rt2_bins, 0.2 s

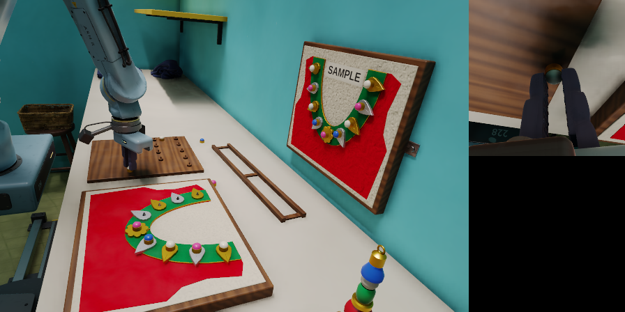R 391 -84 39, 0 0 -100, 49 -87 0, 13. Base. Camera 370 -805 385, 36 84 -41, 93 -36 8

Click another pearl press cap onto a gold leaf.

0 130 120 143 128 128 116 255 128 128 128
